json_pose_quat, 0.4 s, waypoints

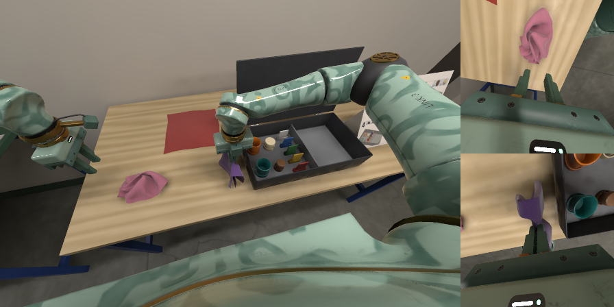R 408 -97 149, 0 0 -100, -2 -100 0, 4. L 441 316 220, 0 0 -100, -100 3 0, 30. Base. Head -14 55. Camera 123 -17 603, 56 -14 -82, -24 -97 0
{"right": {"position": [0.408, -0.097, 0.149], "rotation": [0.002, 1.000, -0.009, 0.000], "gripper": 0.004}, "left": {"position": [0.441, 0.316, 0.220], "rotation": [0.000, 0.698, -0.716, 0.001], "gripper": 0.030}, "base": [0.000, 0.000, 0.000], "head": [-0.242, 0.961]}

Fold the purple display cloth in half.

{"right": {"position": [0.409, -0.067, 0.136], "rotation": [0.001, 1.000, -0.009, 0.001], "gripper": 0.000}, "left": {"position": [0.440, 0.316, 0.220]}}
